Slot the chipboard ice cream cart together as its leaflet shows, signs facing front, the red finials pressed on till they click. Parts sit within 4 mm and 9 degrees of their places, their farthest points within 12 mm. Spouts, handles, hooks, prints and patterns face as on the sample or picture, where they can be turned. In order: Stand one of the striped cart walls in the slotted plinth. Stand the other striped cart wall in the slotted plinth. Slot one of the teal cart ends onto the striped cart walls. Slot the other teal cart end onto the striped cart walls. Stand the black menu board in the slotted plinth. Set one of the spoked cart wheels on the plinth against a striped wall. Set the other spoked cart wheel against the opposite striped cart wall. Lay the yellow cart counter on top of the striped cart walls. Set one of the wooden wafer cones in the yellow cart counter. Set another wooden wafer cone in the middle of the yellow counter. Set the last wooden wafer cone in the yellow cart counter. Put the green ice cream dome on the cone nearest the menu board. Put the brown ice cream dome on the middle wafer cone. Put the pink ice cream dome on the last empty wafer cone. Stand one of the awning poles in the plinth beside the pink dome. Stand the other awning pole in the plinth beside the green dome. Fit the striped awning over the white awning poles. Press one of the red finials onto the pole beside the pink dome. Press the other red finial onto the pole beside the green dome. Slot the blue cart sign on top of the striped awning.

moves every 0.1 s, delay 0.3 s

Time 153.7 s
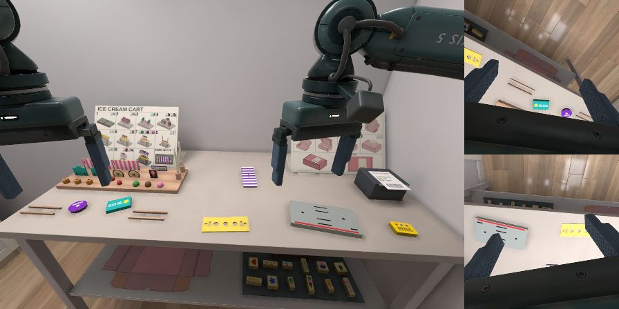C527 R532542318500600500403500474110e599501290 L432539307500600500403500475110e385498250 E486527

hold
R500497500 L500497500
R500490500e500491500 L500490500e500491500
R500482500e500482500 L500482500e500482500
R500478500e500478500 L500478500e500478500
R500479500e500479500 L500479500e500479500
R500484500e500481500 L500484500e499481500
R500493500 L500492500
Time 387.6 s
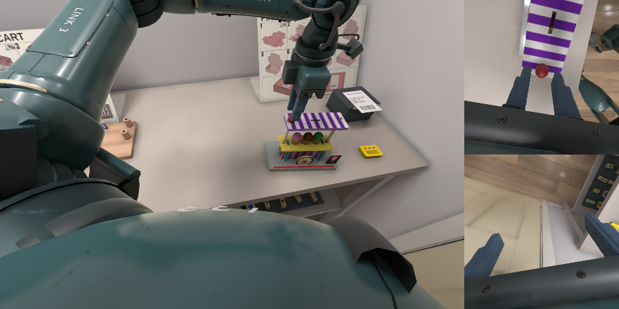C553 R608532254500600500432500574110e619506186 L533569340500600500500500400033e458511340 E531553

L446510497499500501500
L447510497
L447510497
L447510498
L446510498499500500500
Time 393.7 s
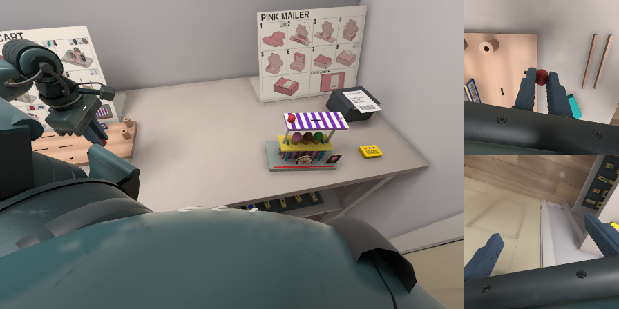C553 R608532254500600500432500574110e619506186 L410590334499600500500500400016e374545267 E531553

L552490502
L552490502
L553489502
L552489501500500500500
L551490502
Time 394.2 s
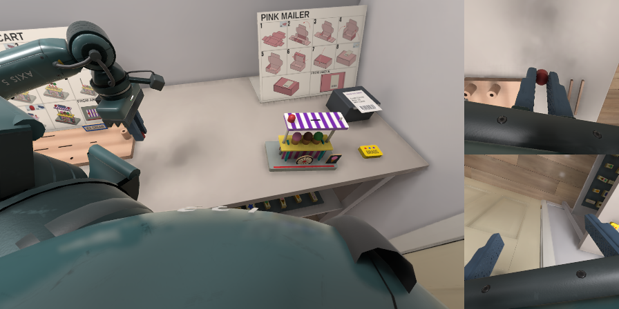C553 R608531254500600500432500574110e619506186 L439584335499600500501500400016e377538290 E531553

L552490502e537477545
L551490502
L551489503500500500500
L552490503
L552490503
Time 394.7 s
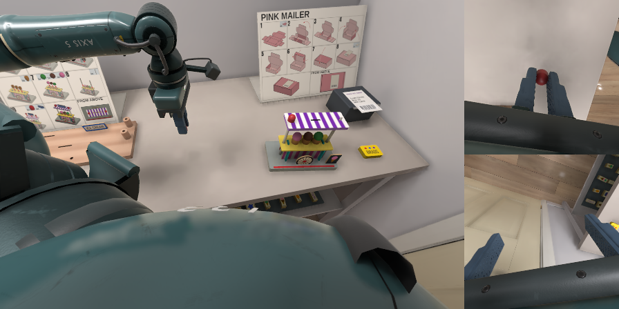C553 R608531254500600500432500574110e619506186 L469578336499600500500500400016e393527318 E531553

L552489503
L552490503
L553490503e553486514
L552490503501500500500
L553489503
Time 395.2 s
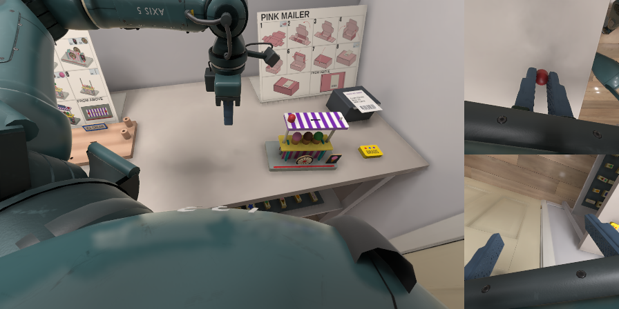C553 R608531254500600500432500574110e619506186 L498572338499600500500500400016e420516335 E531553

L552489503
L553489503
L553490503
L553490503
L553489503
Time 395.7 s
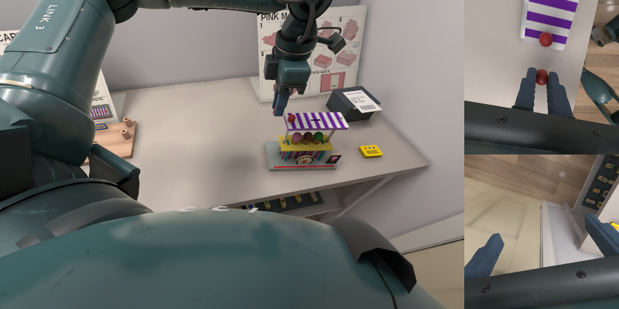C553 R608531254500600500432500574110e619506186 L527566339499600500500500400016e449511340 E531553

L553490504
L551499504
L544509503502500500500
L528520503
L510526502501500499500
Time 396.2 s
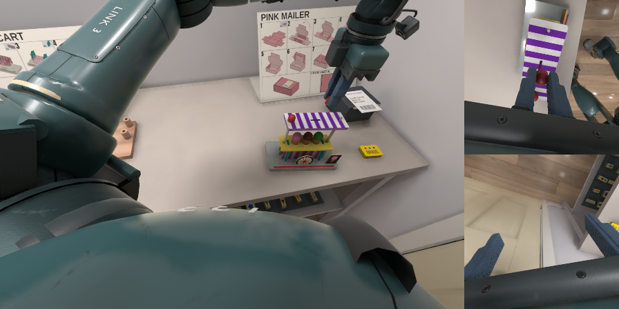C553 R608531254500600500432500574110e619506186 L556561340499600499500499400016e479510335 E531553

L500519502
hold
hold
hold
L500502500499500500500
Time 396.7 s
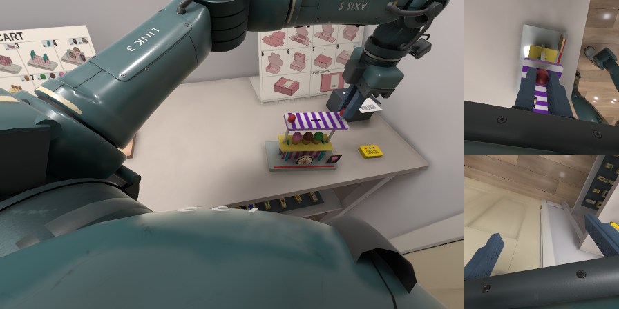C553 R608531254500600500432500574110e619506186 L566571341499600500500500400016e492516329 E531553

L500504499
L500505498
L499506499
hold
hold
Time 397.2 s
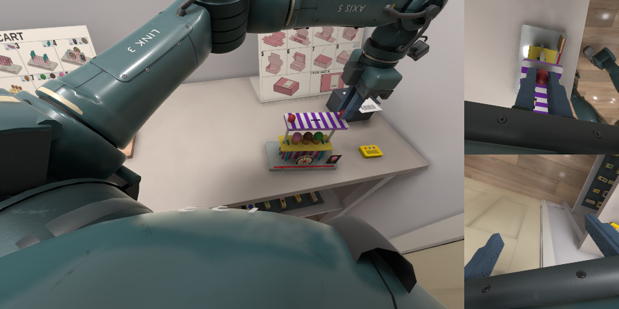C553 R608531254500600500432500574110e619506186 L566572340499600499500499400016e491517330 E531553

hold
L500504500
L500507500
L499509500
L499510500e501500500
L499514500e500504501
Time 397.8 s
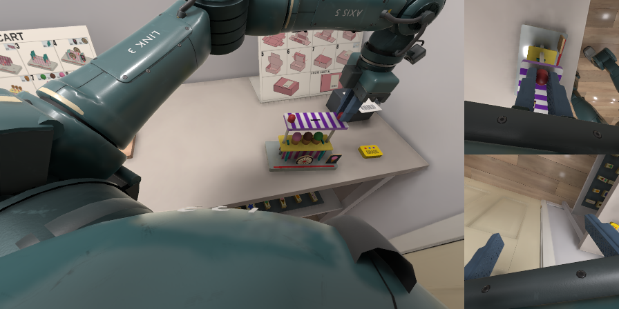C553 R608531254500600500432500574110e619506186 L565574340499600500500500400016e491518330 E531553

L499517500e500508502
Le500509502
L499517501
L499517501
hold
